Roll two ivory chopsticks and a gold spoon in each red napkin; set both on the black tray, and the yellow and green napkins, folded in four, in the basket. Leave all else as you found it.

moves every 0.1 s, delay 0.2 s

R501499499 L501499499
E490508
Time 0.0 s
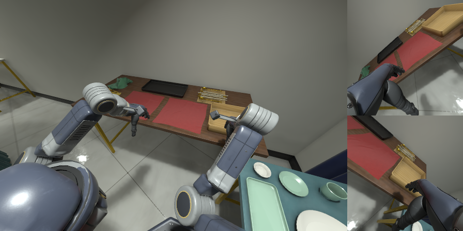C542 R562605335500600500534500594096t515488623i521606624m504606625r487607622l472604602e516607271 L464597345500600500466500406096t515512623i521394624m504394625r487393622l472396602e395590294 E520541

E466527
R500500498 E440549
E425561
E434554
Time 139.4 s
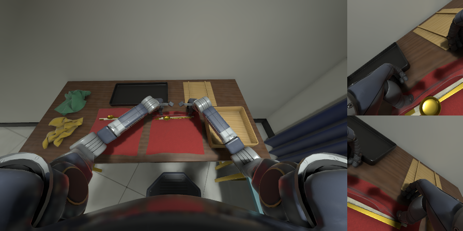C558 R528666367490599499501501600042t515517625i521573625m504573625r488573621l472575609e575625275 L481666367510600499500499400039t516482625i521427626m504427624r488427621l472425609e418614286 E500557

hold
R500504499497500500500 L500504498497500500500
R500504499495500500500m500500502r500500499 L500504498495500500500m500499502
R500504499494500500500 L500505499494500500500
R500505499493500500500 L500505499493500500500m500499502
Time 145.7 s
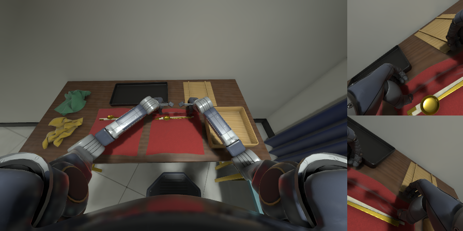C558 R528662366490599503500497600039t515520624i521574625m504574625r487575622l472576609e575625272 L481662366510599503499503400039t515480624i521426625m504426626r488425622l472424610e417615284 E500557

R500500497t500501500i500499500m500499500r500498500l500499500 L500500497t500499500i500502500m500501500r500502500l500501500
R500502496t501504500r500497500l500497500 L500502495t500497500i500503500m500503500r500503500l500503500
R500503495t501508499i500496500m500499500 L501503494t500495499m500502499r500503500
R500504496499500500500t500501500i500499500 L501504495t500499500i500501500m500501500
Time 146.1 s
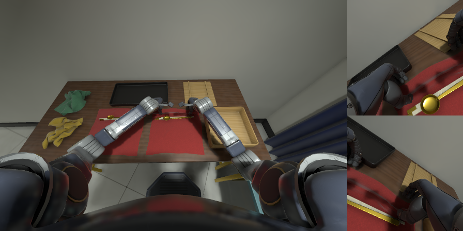C558 R528662365490599503500497600038t515521624i521574625m504574625r487574622l472576609e575626271 L480662365510599503499503400038t515480624i521427625m504427626r488426622l472424610e417615283 E500557

R501505497t500504500i500497500m500498500 L500505497m500501500
R501506499t500499500i500499500m500501500 L499506499t500501500
R500506499t500504500i500497500m500499500 L499506499e499498502
R499506499t500497500i500501500 L500506499e500498502
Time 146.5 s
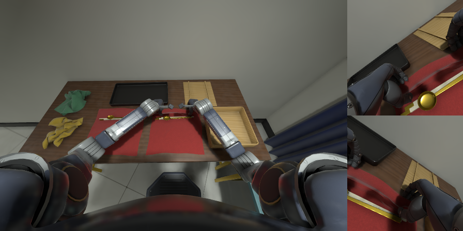C558 R528664364490599502500498600031t515526624i521571625m504572625r487572621l472573609e574626270 L480664364510599503499503400034t515478624i521429625m504429625r488428622l472426610e417616282 E500557

R500505499i500501500 L500505499
R500504499 L500503499
L500504499499500500500
R500502499500500500500t500498501m500499501 Lt500500501
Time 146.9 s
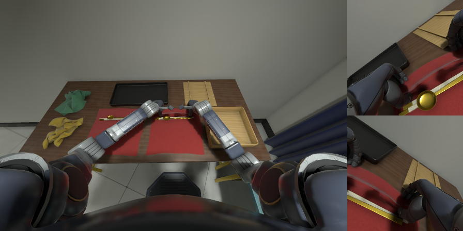C558 R528667365490599503500497600032t515524624i521571625m504572625r487572621l472573609e574627270 L480667364510599503499503400034t515478624i521429625m504429625r488428622l472426610e417616282 E500557

Rt500497501
hold
Rt500498500r500497500l500498500 Lr500503500l500502500
Rt500504500i500498500m500499500r500494500l500494500 L500504498t500495499i500503500m500501500r500506500l500506500
Rt500508498i500496499m500498499 Lt501491498i500505499m500502499
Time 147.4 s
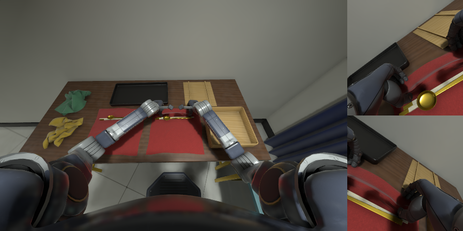C558 R528667365490599503500497600032t515524624i521571625m504571625r487572621l472573609e574627270 L480667364510599502499502400033t515477624i521429625m504429625r488428622l472426610e417616283 E500557

R500503498500500500500t500509498i500495499m500497499 Lt501489498i500505499m500503499
Rt500507499r500498500l501498500 L500503499501500500500i500504499r500502500l500502500
Ri500498500 L500503498m500503500
R500501498t500503500i500498500m500498501r500498500 Lt500497500i500502500r500502500l500502500
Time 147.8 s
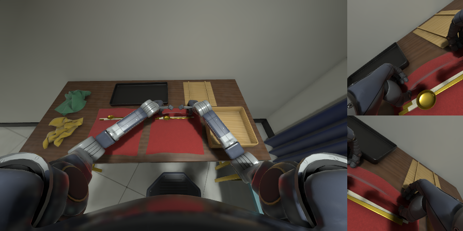C558 R528667365490599503500497600023t515531623i521567624m504569624r487566621l472568609e574627270 L480667364510599502499502400023t516470623i521433625m504431624r488434622l472432610e417616282 E500557

Ri500498500m500498501r500498500l500498500 Lm500503501r500502500
R500501498500500500500i500498500m500498501r500498500 L500502498i500502500r500502500l501502500
Rt500502500i500498500m500498500r500498500l500497500 Lt500497499i500502500m500503500r500502500l501502500
Rt500500501i500499500r500498500 Lt500499500r500502500l500503500
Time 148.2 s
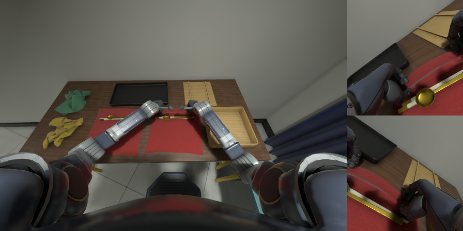C558 R528667365490599504500496600016t516535623i521564624m504566624r488564621l473566609e574627269 L480667364510599504499504400016t516466623i521436624m504433624r488436622l472434610e417617282 E500557

Rt500498501r500498500l500498500 Lt499501500m500502500r500502500
R500501498500500500500t500499500m500499501r500498500l500498500 L500502497500499500500
Rt500498500r500498500 Lt500499500i500501500m500502501r500501500
Rt500497501 L500502498500500500500
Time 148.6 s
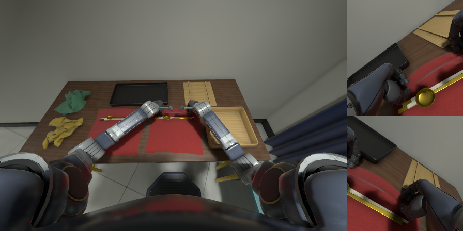C558 R528667364490599504500496600013t516536623i521563624m504565624r488561621l473563609e574627269 L480667364510599504499504400013t516464623i521438624m504435624r488439622l472437610e417617281 E500557

R500502498500500500500t500497501i500501501 Lr500501500l500501500
Rt500499500 L500503497t500498500i500501500m500502500
Rt500504499i500497500m500498500 Lt500497500i500502500m500503500r500501500l500501500
R499502498500500500500t500506499i500496499l500499500 Lr500501500l500501500
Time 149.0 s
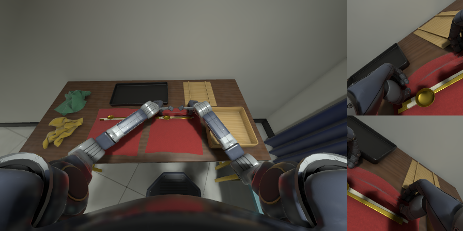C558 R528667364490599505500495600015t516534623i521563625m504564625r488559621l473562609e574627268 L480667364510599505499505400011t516464623i521439624m504436625r488440622l472438610e417617281 E500557

Ri500496499r500499500 Li500502500r500502500l500502500
Rm500498500r500498500l500498500 Lt500498499m500503500
R500501498t500502499i500498499 L500502498500500500500r500502500l500502500
Ri500498500 Lt499500500i500501500
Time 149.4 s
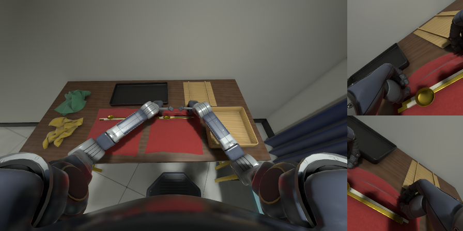C558 R528667364490599505500495600007t516539622i521560624m504562624r488559621l472561609e573627268 L480667364510599505499505400007t516461623i521441624m504438624r488441622l472440610e417617281 E500557

Rt500500501i500499500r500499500l500499500 L500502497t500502501
R500501498t500498501i500500501 Li500499500
Rr500499500l500499500 Lt500503501r500501500
Rt500498500i500501500r500499500l500499500 Lm500500501l501501500
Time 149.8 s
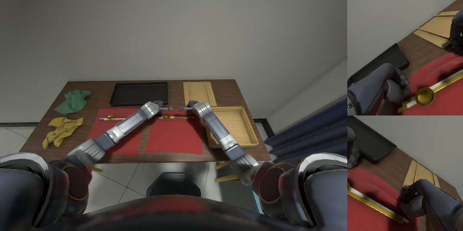C558 R528667364490599505500495600004t516540622i521558624m505560624r488557621l472559609e573628268 L480667364510599505499505400005t516461622i521442624m505440624r488443622l472441610e417617280 E500557

Rt499497501i500501500m500500501r500499500l500499500 Lt499504501
Li500499501
Rt499497501 Lt499504501
R500502499500500500500i500501501
Rt500499500 Lt500502501i500501500
Rt500504499i500497499m500499500 Lt500497500i500503499m500501500
Rt500506498i500495498m500498500r500499500 Lt500494499i500504499m500502500
Li500504499r500501500
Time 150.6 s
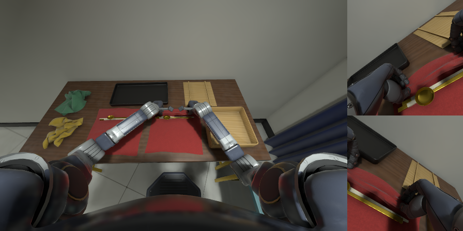C558 R528667364490599505500495600008t515537623i521560626m505559624r488556621l472558609e573628268 L480667364510599505499505400008t516463623i521440625m505440624r488444622l473442610e417617280 E500557

Rl500499500 Lt500496499m500503500l500501500
Lt500497499i500502499r500502500l500502500
R500501498
hold
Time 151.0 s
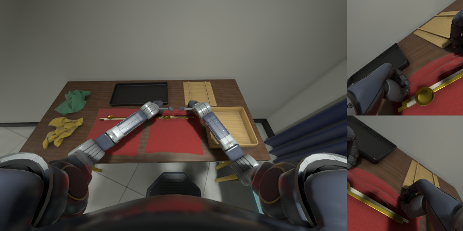C558 R528667364490599505500495600000t516542622i521556624m505557624r488555621l472557609e573628268 L480667364510599505499505400000t516458622i521444624m505442624r488445622l473443610e417617280 E500557

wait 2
Rt501504499i500498499 Lt501496498i500503499m500502500
Rt501508498i500496499m500498500 Lt501492497i500505499m500503500
Rt501508497 Lt501492497
Rt501509497i499494499r500499500l500499500 Lt501492497
Ri499493498m500498500 Li499506498m500502500r500501500l500501500
Rr500499500l500499500
Rt502509497m500498500r500498500l500499500 Lm500503499
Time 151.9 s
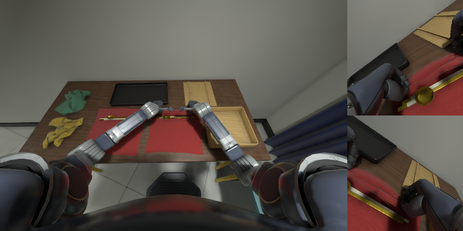C558 R528667364490599505500495600000t516544622i521557624m505556624r488555621l472557609e573628267 L480667364510599505499505400000t516455621i521445624m505444624r488446622l473444609e417617280 E500557

Lt501493498
R500499498i500492497l500499500 L500501498
R500497498t502509496 L500498498r500501500l500501500
R500494498m500497499 L500495498t501493497i500507497m500504499
R500490498t501510496l501499500 L500491498
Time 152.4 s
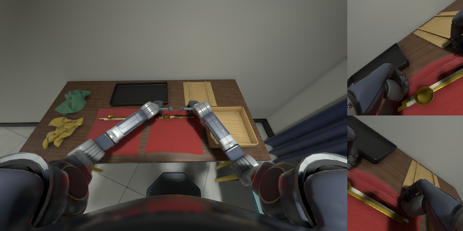C558 R528667364490599505500495600000t515544622i521557625m505555624r488552621l472555609e573628267 L480667363510599505499505400000t516454621i521445625m504444624r488447622l473445609e417617280 E500557

R500487497 L500488497r500501500l500501500
R500487496 L500487497
R500488497 L500487497t501496498i499506498m500501499
R501489497 L500489498t501497499i499505498
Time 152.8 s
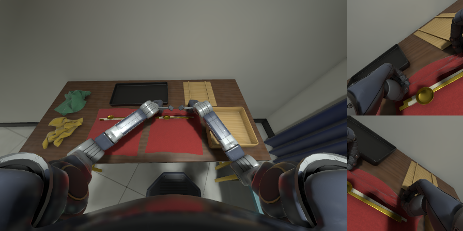C558 R528663363490599505500495600000t515544622i521557625m504554624r488552621l473554609e573628267 L480664363510599505499505400000t515453621i521445624m504446624r488448622l473446610e417617280 E500557

R500491498 L500492498t501495499i499506498
R500495498e504498504 L500494498t500505504i500503501m500502502r500504500l500504500
R500497499 Lt500504503r499500500l500500499
L500499499t500502502i500505500m500503501r500499500l500499500
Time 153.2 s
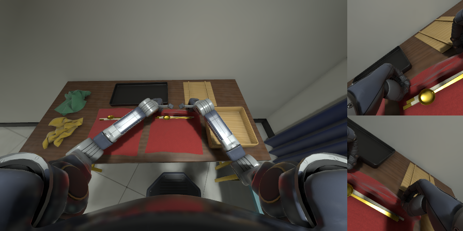C558 R528659362490599505500495600000t515544622i521557625m504554624r488552621l473554609e574627267 L480659362510599505500505400000t515453621i520445625m504446624r488449622l473447609e416616280 E500557

Lt501495498i500505498m500501499l500498500
Lt501495498m500501499
hold
Lt501496499i500504499
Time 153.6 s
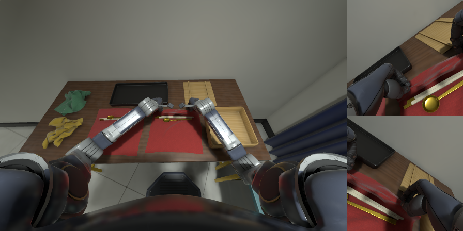C558 R528658362490599505500495600000t515544622i521557625m504554624r488552621l473554609e575627268 L480658362510599505499505400000t515457624i521447626m504449626r488449622l472447609e416616281 E500557

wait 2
L500500499t500499500i499502499m500500499r500499500l500498500
L499501500499500500500t500503500i499500499m500498500r500496500l500496500
L498503501498500500500t500511500i500492499m500491500r500492500l500493500
L497503502498500500500t500506500i500498499m500496500r500496500l500496500
L497504502498500500500t500511500i500490500m500490500r500491500l501492500
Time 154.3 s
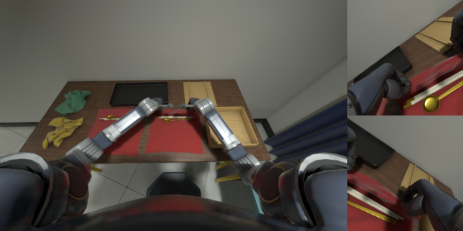C558 R528658362490599505500495600000t515544622i521557625m504554624r488552621l473554609e575627268 L480659362510599504500504400000t515457624i521446626m504447625r488447622l472445609e416616281 E500557

L497505502497500500500t500505500i500496500m500496500r500495500l500494500
L498505502t500510500i500490500m500490500r500490500l500489500
L499504501499500500500r500493500
L499504500
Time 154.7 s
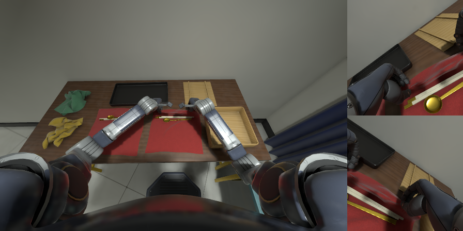C558 R528658362490599505500495600000t515544622i521557625m504554624r488552621l473554609e575627268 L479661363510600500500500400015t515468624i521438625m504438625r488438622l473437609e416615282 E500557

L500503500
L500504499
L500504499
L500505499
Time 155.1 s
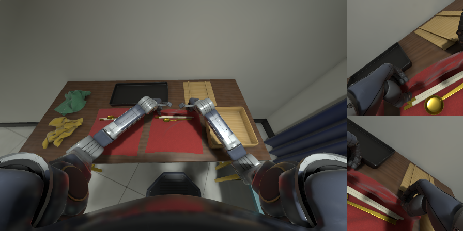C558 R528658362490599505500495600000t515544622i521557625m504554624r488552621l473554609e575627268 L478663364510600499500499400029t514475624i521431625m504431625r488431622l473429609e416615282 E500557

L500505499
L500506499
L500506499
L500505499
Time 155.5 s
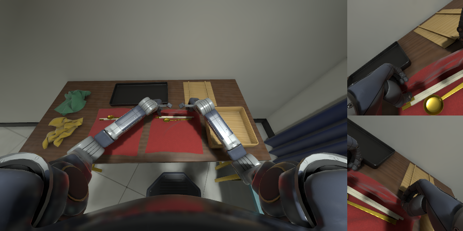C558 R528658362490599505500495600000t515544622i521557625m504554624r488552621l473554609e575627268 L479665364510600499500499400029t514475624i521431625m504431625r488431622l473429609e417616282 E500557

L500503499
L500503498
Lt501500500m500499501
Lm500499502
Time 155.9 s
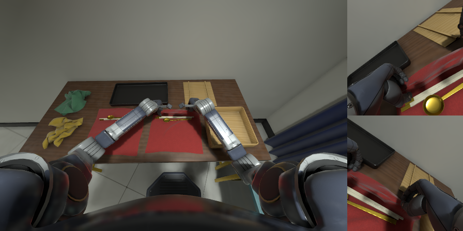C558 R528658362490599505500495600000t515544622i521557625m504554624r488552621l473554609e575627268 L478667364510600500500500400029t514475624i521431625m504432624r488431622l473429609e417616282 E500557

hold
Lt501497500m500499501r500504500l500504500
Lt500493499i500503500m500500501
Lt501490498i500504499m500501500l500504500
L500503497i500504499r500502500
L500503496t500495499i500503500m500502500r500502500l500502500
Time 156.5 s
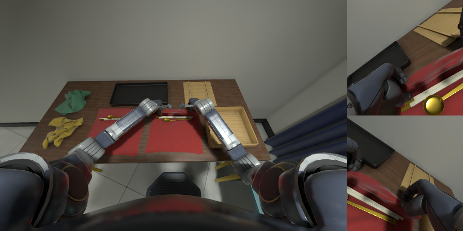C558 R528658362490599505500495600000t515544622i521557625m504554624r488552621l473554609e575627268 L478667364510600500499500400025t515472624i521432625m504432624r488434622l473432609e417616282 E500557

Li500502500
Lt500498500
L500502497t500498500i500502500m500501501r500502500l500502500
L500502496m500502501
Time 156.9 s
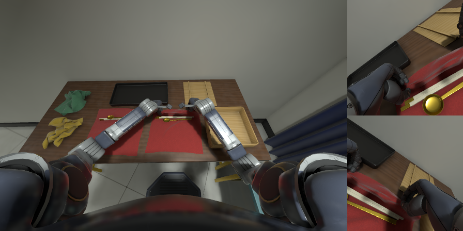C558 R528658362490599505500495600000t515544622i521557625m504554624r488552621l473554609e575627268 L478667364510600500499500400015t516465622i521436624m504434624r488436622l472434609e417617281 E500557

Lt500498500i500502500r500502500l500502500
L500503497t500498500i500502500m500502501r500502500l500502500
L500503497l500502500
L500502496m500501501r500502500l500502500
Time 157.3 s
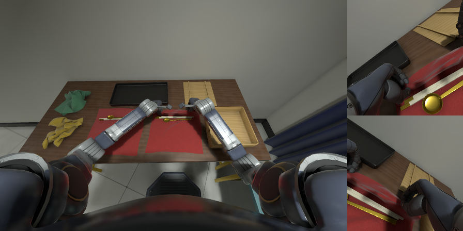C558 R528658362490599505500495600000t515544622i521557625m504554624r488552621l473554609e575627268 L478667363510600500499500400010t516462622i521438624m504436624r488438622l472436609e417617281 E500557

Lt500498500i500502500m500501501l500502500
Lt500499500i500501500r500502500
L500502497t499501500l500501500
L500502496500500500500t499501500i500501500m500500501r500502500l500502500
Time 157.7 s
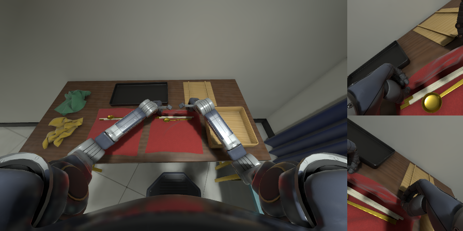C558 R528658362490599505500495600000t515544622i521557625m504554624r488552621l473554609e575627268 L478667363510600500499500400006t516460622i521440625m504439624r488441622l472439609e417617280 E500557

hold
L500502497t500498500m500500501
L500502497i500501500
Lt500499500
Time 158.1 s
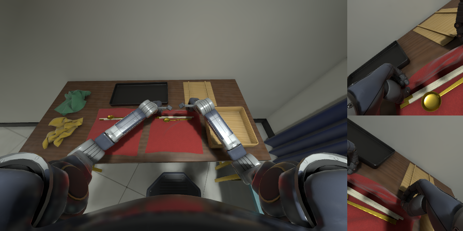C558 R528658362490599505500495600000t515544622i521557625m504554624r488552621l473554609e575627268 L478667362510600500499501400006t515461622i521441625m505440624r488443622l472441609e417617280 E500557

Lt500501500r500501500
Lt500502501i500499500l500501500
Lt500503501
Lt500503501
hold
Lt500503501i500499501
L500502497t500498499i500501500m500500501
L500502495t500494498i500503499m500501500
Lt500493498i500504499
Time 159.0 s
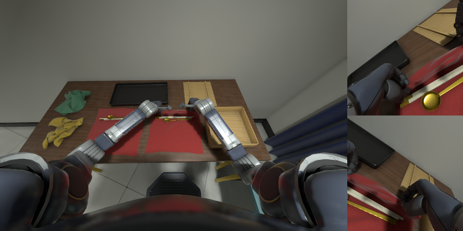C558 R528658362490599505500495600000t515544622i521557625m504554624r488552621l473554609e575627268 L478667362510600500499501400007t516463623i521441625m505440624r488444622l472442609e417618279 E500557

hold
hold
Lm500501501r500501500
Ll500501500
Li500502499
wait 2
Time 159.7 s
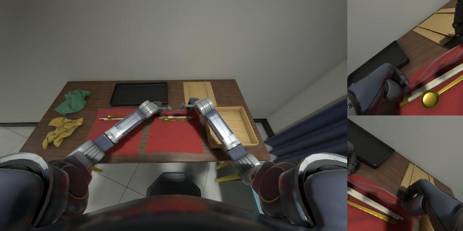C558 R528658362490599505500495600000t515544622i521557625m504554624r488552621l473554609e575627268 L479667361510600500499500400000t515458622i521443624m505442624r488445621l472443609e417618279 E500557

hold
L500501498
L500499497
L500495498e497497503
L499491498e496496504
L499489499m500501500e497496503
L500488499i500502500e498497503
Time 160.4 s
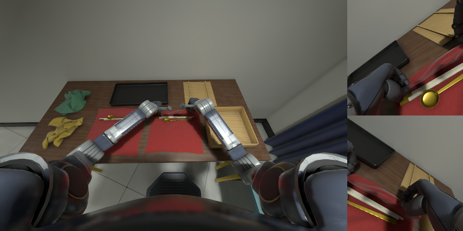C558 R528658362490599505500495600000t515544622i521557625m504554624r488552621l473554609e575627268 L478665361509600500499500400000t515458622i521443624m505442625r488445621l472443609e416617279 E500557

L501488499t500497499e499497504
L501490499r500501500e499497503
L500492499i500503499l500501500e499497502
L500494499m500501499e499498502
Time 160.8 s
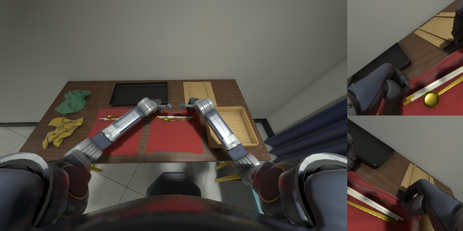C558 R528658362490599505500495600000t515544622i521557625m504554624r488552621l473554609e575627268 L479661361510600500499500400000t515458622i521444625m505442625r488445621l472443609e415616280 E500557

Le499499502
hold
hold
hold
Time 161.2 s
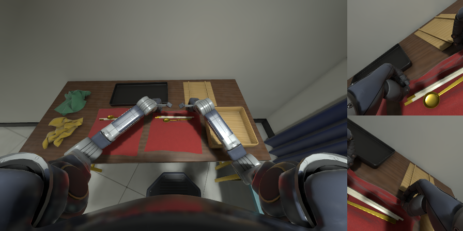C558 R528658362490599505500495600000t515544622i521557625m504554624r488552621l473554609e575627268 L479659361510600500499500400000t515458622i521444625m505442624r488446621l472444609e415616281 E500557

hold
hold
hold
hold
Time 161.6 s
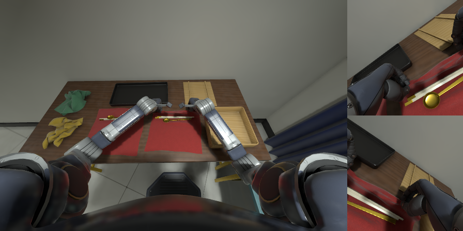C558 R528658362490599505500495600000t515544622i521557625m504554624r488552621l473554609e575627268 L479659361510600500499500400000t515458622i521444625m505442624r488446621l472444609e415616281 E500557

hold
hold
hold
hold
hold
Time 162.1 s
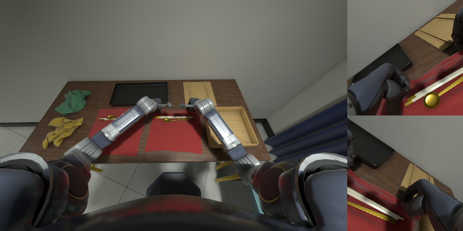C558 R528658362490599505500495600000t515544622i521557625m504554624r488552621l473554609e575627268 L479659361510600500499500400000t515458622i521444625m505442624r488446621l472444609e415616281 E500557

hold
hold
hold
hold
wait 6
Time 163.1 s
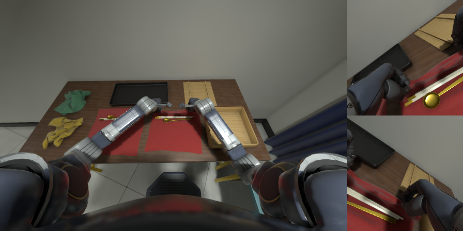C558 R528658362490599505500495600000t515544622i521557625m504554624r488552621l473554609e575627268 L479659361510600500499500400000t515458622i521444625m505442624r488446621l472444609e415616281 E500557

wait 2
R500498497 L500498498501500500500
R500497496501500500500 L500496496502500500500
R500496493502500500500 L500495494503500500500
R500495491502500500500 L499494493504500500500
R500495490503500500500 L499494492505500500500
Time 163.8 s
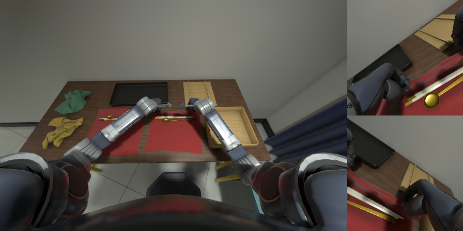C558 R528658361490599505500495600000t515544622i521557625m504554624r488552621l473554609e575627267 L479658360510600501499501400000t515458622i521444625m505442624r488446621l472444609e415616280 E500557

R499495489503500500500 L500493491505500500500
R500496489503500500500 L500495491505500500500
R500497490503500500500 L500496491504500500500
R500499490503500500500 L501498491504500500500
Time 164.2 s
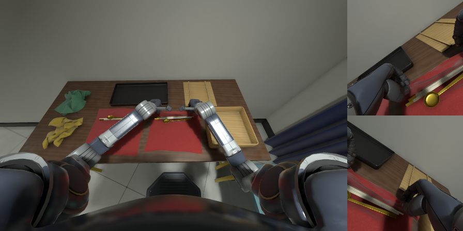C558 R528656358490599509500491600000t515544622i521557625m504554624r488552621l473554609e572629261 L478656357510599508499508400000t515458622i521444625m505442624r488446621l472444609e414618275 E500557

R500500490503500500500 L500499491504500500500
R500500490503500500500 L500500490503500500500
R500500490503500500500 L500500490503500500500
R500500490503500500500 L500500490503500500500
